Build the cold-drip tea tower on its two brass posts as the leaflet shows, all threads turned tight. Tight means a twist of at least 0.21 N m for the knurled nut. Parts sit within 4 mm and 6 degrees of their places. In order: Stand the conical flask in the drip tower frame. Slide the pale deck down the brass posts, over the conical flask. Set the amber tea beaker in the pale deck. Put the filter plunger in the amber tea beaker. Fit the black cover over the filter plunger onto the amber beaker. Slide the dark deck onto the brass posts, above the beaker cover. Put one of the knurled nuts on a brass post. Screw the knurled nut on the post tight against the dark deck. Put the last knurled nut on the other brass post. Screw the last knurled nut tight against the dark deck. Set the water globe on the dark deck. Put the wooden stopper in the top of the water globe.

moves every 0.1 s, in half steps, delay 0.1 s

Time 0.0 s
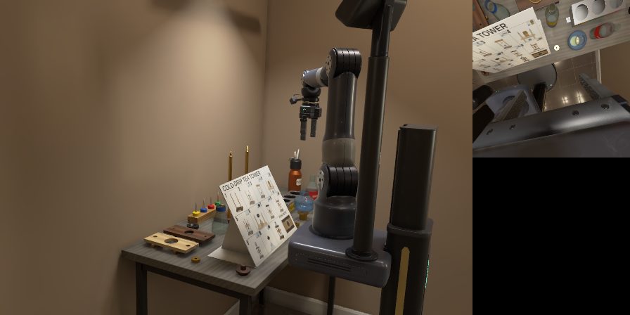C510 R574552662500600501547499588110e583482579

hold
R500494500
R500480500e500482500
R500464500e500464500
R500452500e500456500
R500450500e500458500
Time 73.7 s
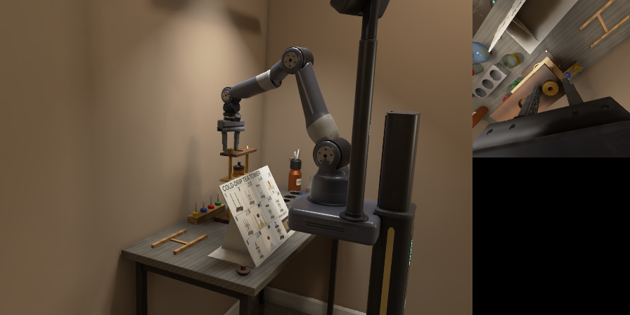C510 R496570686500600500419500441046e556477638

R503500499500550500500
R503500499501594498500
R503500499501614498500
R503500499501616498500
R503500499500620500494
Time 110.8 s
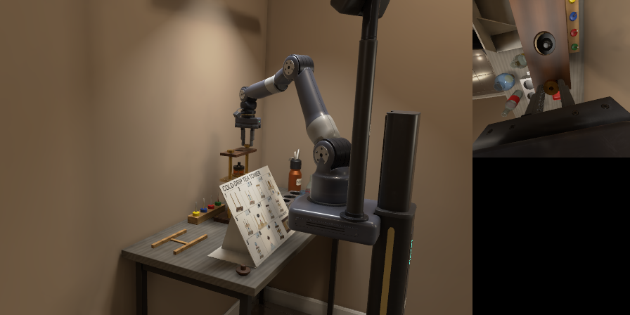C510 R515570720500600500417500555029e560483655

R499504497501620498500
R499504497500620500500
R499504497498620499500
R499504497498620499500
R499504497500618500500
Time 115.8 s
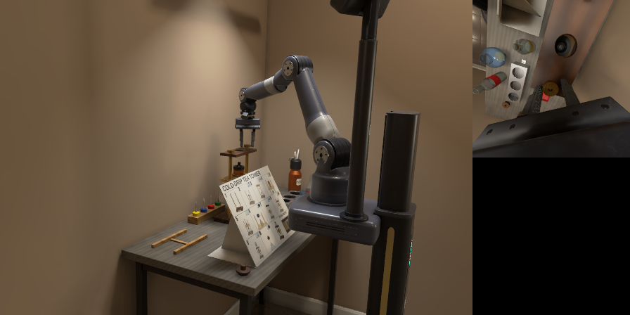C510 R514571720500600499404500471039e559484655

R503500499500496500500
hold
hold
R501498498500550500485
R501498498501600498500
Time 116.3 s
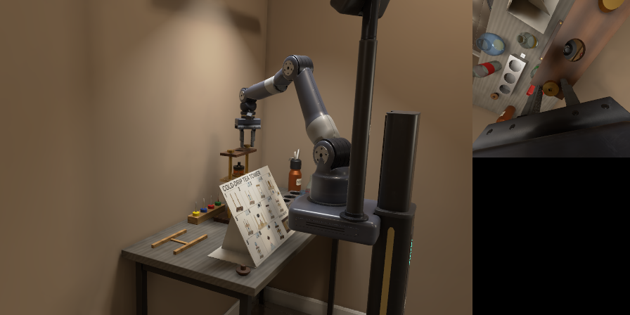C510 R515571720500600499404500471039e559484655

R503498499501618498500
R500498500501620498500
R500498500501618498500
R501498498501618498495
R501498498501620498500
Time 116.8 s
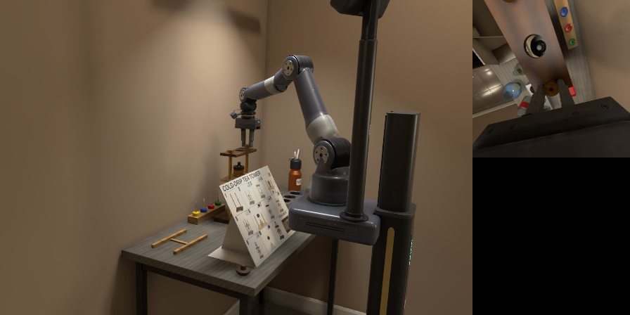C510 R515571720500600499430501571028e559484655

R501498498501620498500
R501498498501620498500
R501498498501620498500
R502498497500618500500
R502498497500618500500
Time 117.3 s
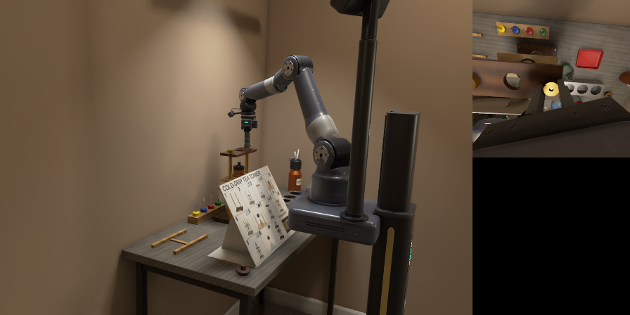C510 R515571720501600500523500597028e559484655

R502498497501620498500
R499498497501620498500
R499498497501620498500
R499498497500620500500
R499498497500618500500
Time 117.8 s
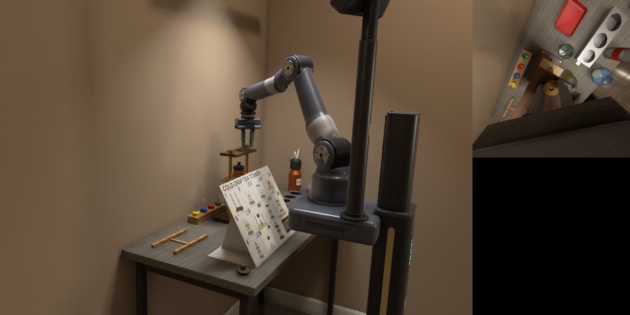C510 R515571720501600499599499511027e559484655

R499498497501618498500
R499498497501620498500
R499498497501618498500
R499498497501618498500
R499498497501620498500
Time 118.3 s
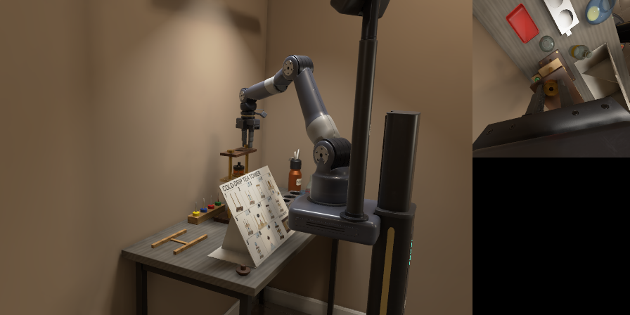C510 R515571720501600500554499416027e559484655

R499498497500620500500
R499498497500618500500
R499498497501618498500
R499498497501610498512
R499496497500568500500
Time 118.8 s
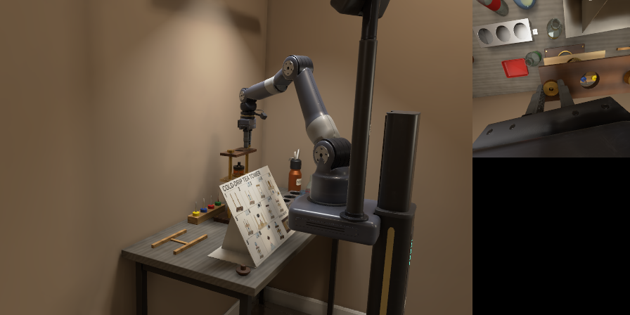C510 R515571720501600499449500414027e559484655

R499496497502514501500
R499496497502452501500
R499496497499404502500
R501498498499384502500
R503498499499382502500
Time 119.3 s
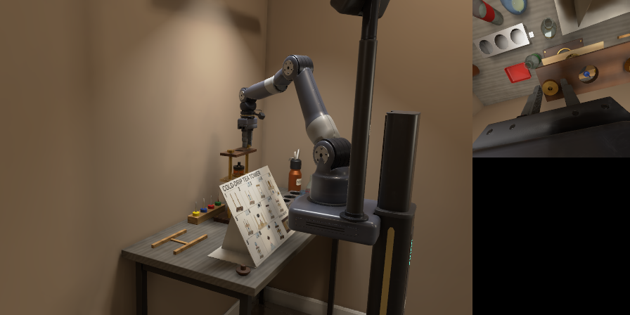C510 R514571720500600499474500403039e559484655

R503498499499382502500
R503500499499382502500
R501500498499382502500
R501498498499382502500
R500498500499380502500
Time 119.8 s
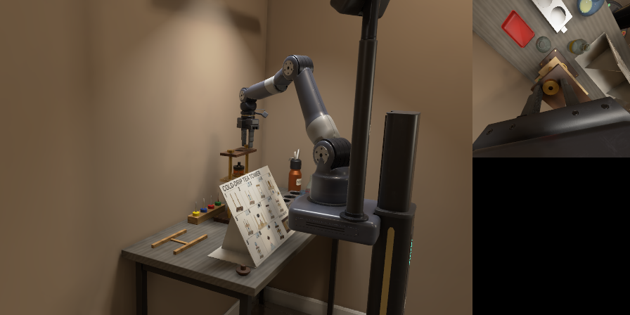C510 R515571720500600499575499433039e559484655

R502498501499380502500
R503500499499382502500
R501500498501382503500
R501498498501382503500
R501498498500382500500
